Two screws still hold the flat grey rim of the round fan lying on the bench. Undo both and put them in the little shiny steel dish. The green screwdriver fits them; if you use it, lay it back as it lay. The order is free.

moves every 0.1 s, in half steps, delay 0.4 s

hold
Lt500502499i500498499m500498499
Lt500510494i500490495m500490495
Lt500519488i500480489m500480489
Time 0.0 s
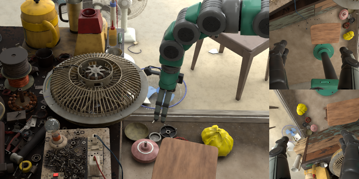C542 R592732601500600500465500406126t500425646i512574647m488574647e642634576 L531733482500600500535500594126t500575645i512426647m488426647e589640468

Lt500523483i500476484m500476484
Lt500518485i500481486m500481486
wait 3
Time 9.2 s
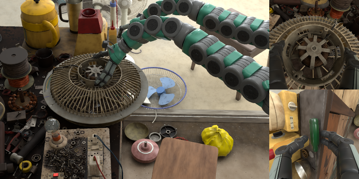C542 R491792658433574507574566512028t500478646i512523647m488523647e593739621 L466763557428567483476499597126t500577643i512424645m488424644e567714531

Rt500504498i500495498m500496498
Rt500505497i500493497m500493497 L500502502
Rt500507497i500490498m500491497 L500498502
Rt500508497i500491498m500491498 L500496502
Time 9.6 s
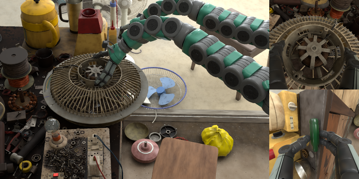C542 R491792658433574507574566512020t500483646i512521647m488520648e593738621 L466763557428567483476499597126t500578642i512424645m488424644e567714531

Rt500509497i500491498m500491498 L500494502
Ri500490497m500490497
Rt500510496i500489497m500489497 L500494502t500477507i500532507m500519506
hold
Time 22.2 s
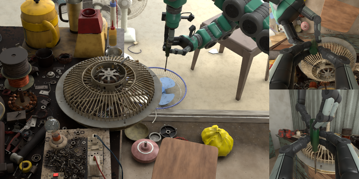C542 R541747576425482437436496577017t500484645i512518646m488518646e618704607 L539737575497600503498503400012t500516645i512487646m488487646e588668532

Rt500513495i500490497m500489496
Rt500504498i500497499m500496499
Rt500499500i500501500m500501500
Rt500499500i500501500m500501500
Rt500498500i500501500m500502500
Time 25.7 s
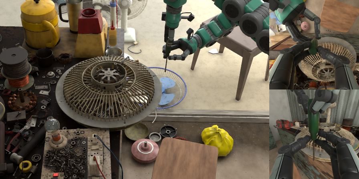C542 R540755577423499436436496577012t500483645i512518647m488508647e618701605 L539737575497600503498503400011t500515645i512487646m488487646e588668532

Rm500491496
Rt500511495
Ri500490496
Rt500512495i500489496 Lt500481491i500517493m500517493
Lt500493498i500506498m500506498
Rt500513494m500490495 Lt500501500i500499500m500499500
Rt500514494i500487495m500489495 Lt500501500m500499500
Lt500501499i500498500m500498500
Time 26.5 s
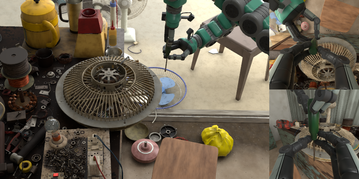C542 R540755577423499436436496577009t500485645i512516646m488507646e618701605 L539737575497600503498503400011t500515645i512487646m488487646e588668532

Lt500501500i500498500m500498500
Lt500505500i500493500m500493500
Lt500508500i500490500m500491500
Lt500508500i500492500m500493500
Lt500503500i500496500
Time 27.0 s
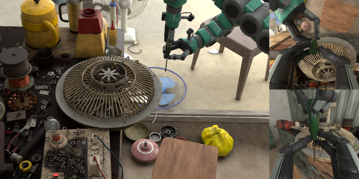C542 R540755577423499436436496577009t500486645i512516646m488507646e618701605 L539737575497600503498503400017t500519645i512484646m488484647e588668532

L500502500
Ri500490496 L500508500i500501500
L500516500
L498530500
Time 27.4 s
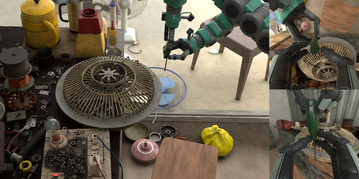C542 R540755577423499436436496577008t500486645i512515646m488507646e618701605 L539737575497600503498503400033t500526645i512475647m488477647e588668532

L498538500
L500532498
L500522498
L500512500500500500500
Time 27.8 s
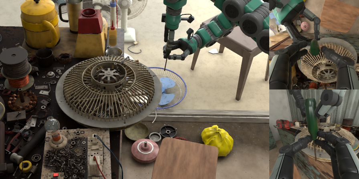C542 R540755577423499436436496577008t500486645i512514646m488507646e618701605 L539741575497600503498503400032t500526645i512476646m488476647e588669532

hold
Lt500498500i500502500m500503500
Lt500496500i500505500m500505500
Lt500496500m500505500
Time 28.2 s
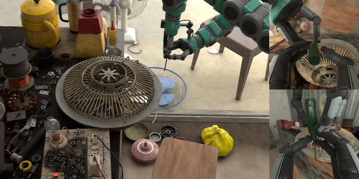C542 R540755577423499436436496577008t500486645i512514646m488507646e618701605 L539746575497600503498503400032t500526645i512476646m488476647e588670531

Lt500496500i500505500m500505500
Lt500496500i500505500m500505500
Lt500496500i500505500m500505500
Lt500496500i500505500m500505500
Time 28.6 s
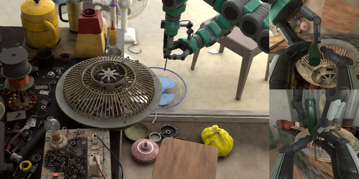C542 R540755577423499436436496577008t500486645i512514646m488507646e618701605 L539746575497600503498503400025t500522645i512480646m488480647e588670531

Lt500501500i500500499m500505500
Li500499500m500505500
Lm500505500
Lt500495498i500503499m500504498
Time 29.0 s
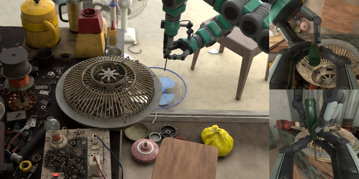C542 R540755577423499436436496577008t500486645i512514646m488507646e618701605 L539746575497600503498503400017t500519646i512484647m488485647e588670531

Lt500486495i500510496m500509495
Lt500485495i500511496m500510495
Lt500485494i500512496m500511495
Lt500483493i500514495m500513494
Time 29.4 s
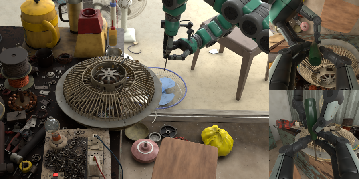C542 R540755577423499436436496577008t500486645i512514646m488507646e618701605 L539746575497600503498503400017t500520645i512483647m488489647e588670531

Lt500482492i500515494m500515493
hold
Rt500511495i500493497m500491496
Rt500504499i500498500m500497499 Lm500514494
Rt500499500i500501500m500501500
Rt500499500i500501500m500501500
Rt500498500i500502500m500501500
Rt500498500i500502500m500502500
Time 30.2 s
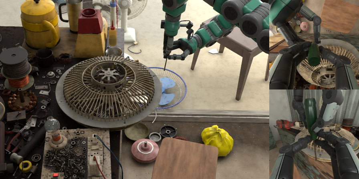C542 R540755577423499436436496577008t500486645i512514646m488508646e618701605 L539746575497600503498503400012t500517645i512485646m488490646e588670531

Rt500494500i500506500m500507500
Rt500489500i500511500m500516499
Rt500489500i500511500m500516499
Rt500493500i500507500m500512500
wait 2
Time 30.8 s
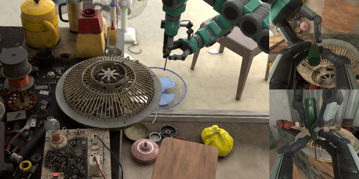C542 R540755577423499436436496577019t500480645i512519646m488513647e618701605 L539746575497600503498503400012t500517645i512485646m488490646e588670531

R500502500
R498508500
R498514500
R500526500
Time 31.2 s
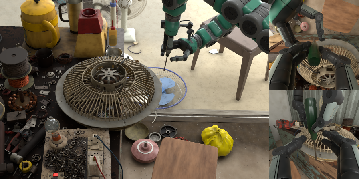C542 R540755577423499436436496577039t500471645i512528646m488527647e618701605 L539746575497600503498503400012t500517645i512485646m488490646e588670531

R500532502502500500500
R498530502
R500522500
hold
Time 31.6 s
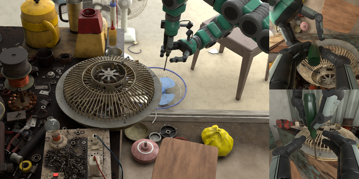C542 R540758577423499436436496577039t500471645i512528646m488527647e618703606 L539746575497600503498503400012t500517645i512485646m488490646e588670531

R500504500
hold
hold
L487500498500502498500
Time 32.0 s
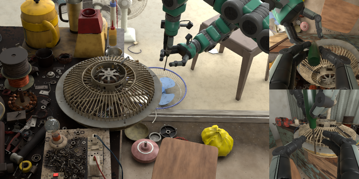C542 R540763577423499436436495577039t500471645i512528646m488527647e617707607 L539746575497600503498503400012t500517645i512485646m488490646e588670531

L475502499500506498500
L457508498502512498500t500481491i500516493
L451510497502516500500t500482492i500515494
L453512497502512500500t500481491i500516493e451564499
L467514496500508500500t500478490i500518492m500517493e459558498
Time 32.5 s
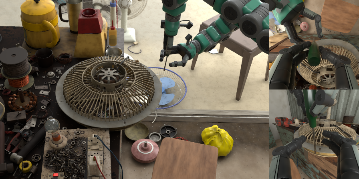C542 R540763577423499436436495577039t500471645i512528646m488527647e617707607 L538746575498600503497503400012t500517645i512485646m488490646e586673532

L481510497t500476488i500520491m500519491e473540495
L492508500t500475487i500521490e485520495
L496502501502500500500t500480491i500517493m500516493
Lt500483493i500515494m500513494
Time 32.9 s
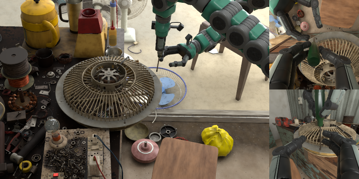C542 R540763577423499436436495577039t500471645i512528646m488527647e617707607 L529747575499600504489504401012t500517644i512485646m488490646e576686533

hold
hold
L499502494500498500500
L502504487500494500500
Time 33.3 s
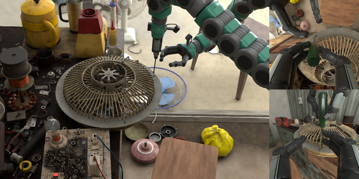C542 R540763577423499436436495577039t500471645i512528646m488527647e617707608 L527749575499600504487504401012t500516644i512485646m488490646e575688532

hold
L503498495
L500504498
L499504496
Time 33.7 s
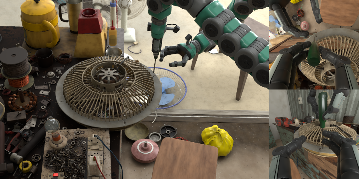C542 R540763577423499436436495577039t500471645i512528646m488527647e617707608 L527749574499600504488504401012t500517645i512485646m488490646e575684530

hold
hold
hold
hold
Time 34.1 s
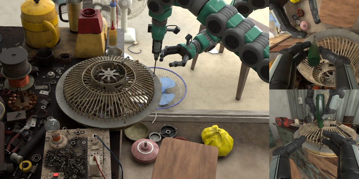C542 R540763577423499436436495577039t500471645i512528646m488527647e617707608 L527750573499600504490504401012t500517645i512485646m488490646e576682530

L500496500
hold
hold
L500502498
hold
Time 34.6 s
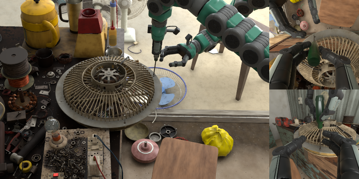C542 R540763577423499436436495577039t500471645i512528646m488527647e617707608 L527750572499600504490504401012t500517645i512485646m488490646e576682529

hold
hold
L500498502
hold
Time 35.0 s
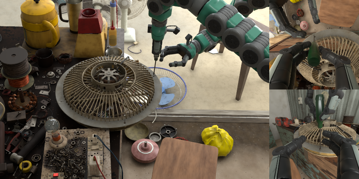C542 R540763577423499436436495577039t500471645i512528646m488527647e617707608 L527750572499600504490504401012t500517645i512485646m488490646e576682529

hold
L500502498
hold
hold
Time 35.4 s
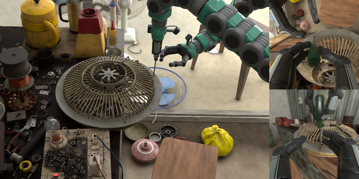C542 R540763577423499436436495577039t500471645i512528646m488527647e617707608 L527750572499600504490504401012t500517645i512485646m488490646e576682529

hold
L500498500
L500496502
L500498500
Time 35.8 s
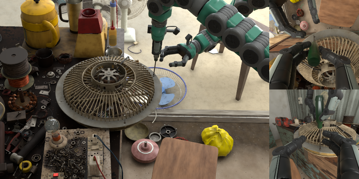C542 R540763577423499436436495577039t500471645i512528646m488527647e617707608 L527750572499600504490504401012t500517645i512485646m488490646e576682529

L500502498
hold
hold
L500500500
hold
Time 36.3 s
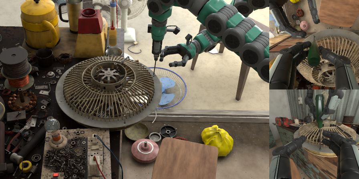C542 R540763577423499436436495577039t500471645i512528646m488527647e617707608 L527750572499600504490504401012t500517645i512485646m488490646e576682529

hold
L500498502
L501496504
L500498502
L500502498
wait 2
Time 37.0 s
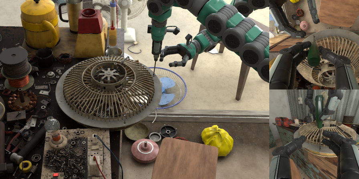C542 R540763577423499436436495577039t500471645i512528646m488527647e617707608 L527749572499600504490504401012t500517645i512485646m488490646e576682529

L500500500
hold
hold
L500498502
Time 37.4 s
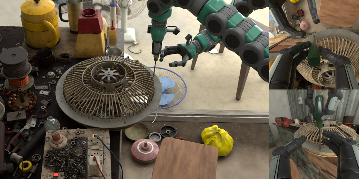C542 R540763577423499436436495577039t500471645i512528646m488527647e617707608 L527750572499600504490504401012t500517645i512485646m488490646e576682529

L501496504
L500498502
L500502498
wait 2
Lt500482492i500516493m500512495
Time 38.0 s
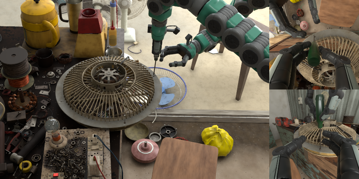C542 R540763577423499436436495577039t500471645i512528646m488527647e617707608 L527750573499600504490504401012t500517645i512485646m488490646e576682530

L500500500
hold
L500504500
L500506500
hold
Lt500481491i500517493m500513494
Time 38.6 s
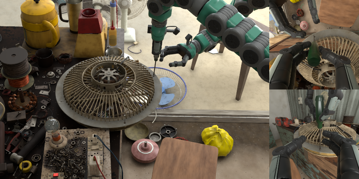C542 R540763577423499436436495577039t500471645i512528646m488527647e617707608 L527750572499600504490504401012t500517645i512485646m488490646e576682529

Lt500478489i500519491m500516493
Lt500476488i500521491m500518492
Lt500475487i500522490
Lm500519491
L500500498
hold
Lt500477489i500520491m500517493
Lt500483492i500516493m500512495
hold
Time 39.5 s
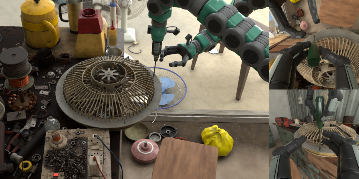C542 R540763577423499436436495577039t500471645i512528646m488527647e617707608 L527750572499600504490504401011t500516644i512486646m488490646e576682529

hold
L500502498
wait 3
Lt500480491i500518492m500515494
L500504500t500477489i500520491m500517492
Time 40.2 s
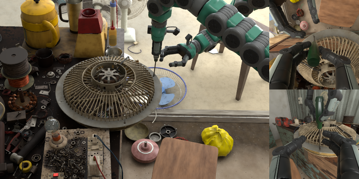C542 R540763577423499436436495577039t500471645i512528646m488527647e617707608 L527750572499600504490504401012t500517644i512485646m488490646e576681529

Lt500475487i500522490m500519491
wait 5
L500504502
hold
hold
hold
hold
L500498500
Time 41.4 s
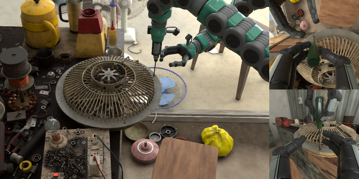C542 R540763577423499436436495577039t500471645i512528646m488527647e617707608 L527751572499600504490504401011t500516644i512486646m488490646e576682529

L500494502
L498492511
L497492517t500481491i500518492m500515494
L499498514t500482492i500517492m500513494
Lt500479490i500519491m500516493
Lt500480491i500518492m500515493
Lt500483493i500516493m500513495
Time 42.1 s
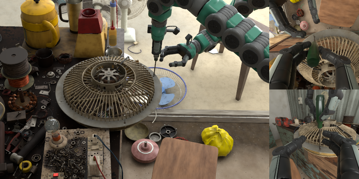C542 R540763577423499436436495577039t500471645i512528646m488527647e617707608 L527749573499600504490504401011t500516644i512485646m488490646e575686531

L498500498
L494498491502498502500e514474497
L499500484505498503500e529448491
L508502486504500501500t500481492i500517493m500514494e526452489
